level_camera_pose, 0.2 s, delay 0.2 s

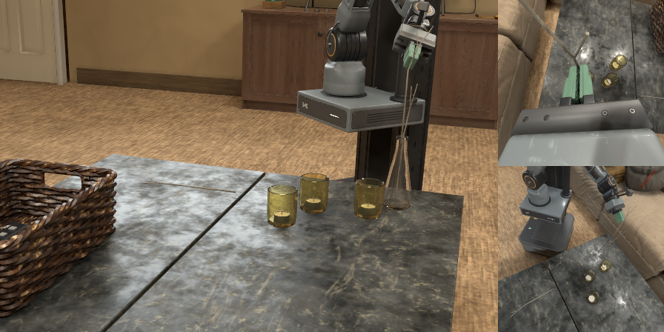R 410 248 1713, -26 47 -84, -95 -31 12, 3. Camera 1097, 1 30 95, 100 -2 0
R603562678474547416405469512003

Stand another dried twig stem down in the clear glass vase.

R603581678473550418406467511004
